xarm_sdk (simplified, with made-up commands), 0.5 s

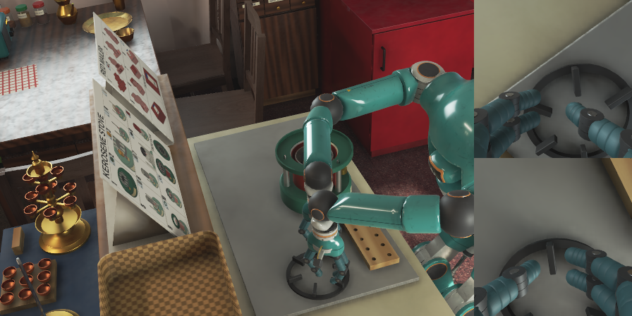R 545 61 68, -1 0 -100, -86 52 0, 23, tips 0 -21 145, 12 19 147, -12 20 146. L 577 187 86, -2 -1 -100, 78 -63 0, 23, tips 0 21 145, 12 -19 147, -12 -19 146. Base. Camera 943 1159 1245, -14 -79 -60, -96 26 -11
right.set_servo_cartesian([544.9, 61.5, 67.6, 179.8, -0.3, -121.2])
right.set_gripper_position(156)
right.move_thumb(0.0, -20.7, 145.5)
right.move_index(11.5, 19.2, 146.7)
right.move_middle(-11.5, 19.8, 146.3)
left.set_servo_cartesian([577.3, 187.4, 85.9, -179.7, 1.1, 51.1])
left.set_gripper_position(155)
left.move_thumb(0.0, 20.6, 145.1)
left.move_index(11.5, -19.4, 146.5)
left.move_middle(-11.5, -19.5, 146.5)
base.move(0.0, 0.0, 0.0)

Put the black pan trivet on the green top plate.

right.set_servo_cartesian([551.2, 64.2, 60.8, 180.3, 0.0, -118.2])
right.set_gripper_position(155)
right.move_thumb(0.0, -21.1, 145.4)
right.move_index(11.5, 19.0, 146.0)
right.move_middle(-11.5, 19.9, 146.3)
left.set_servo_cartesian([609.2, 176.1, 60.1, -179.6, 0.3, 62.1])
left.set_gripper_position(154)
left.move_thumb(0.0, 20.7, 145.1)
left.move_index(11.5, -19.6, 146.5)
left.move_middle(-11.5, -19.6, 146.4)
base.move(0.1, -0.1, 0.0)
